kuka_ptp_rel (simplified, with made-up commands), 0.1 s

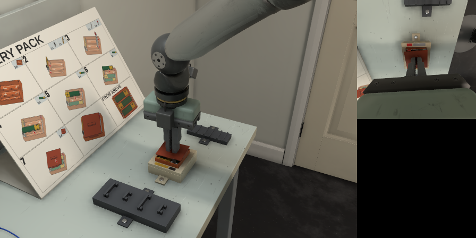R joints -13 35 -19 98 14 49 75, 577 -9 861, 0 0 -100, -100 -6 0, 5. Torso joints 450. Camera 272 576 1387, 37 -74 -57, -90 -44 0

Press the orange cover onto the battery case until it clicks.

PTP_REL {A1 -0.01, A2 0.23, A3 -0.04, A4 0.08, A5 0.17, A6 -0.27, A7 0.44}
GRIP(0.0)
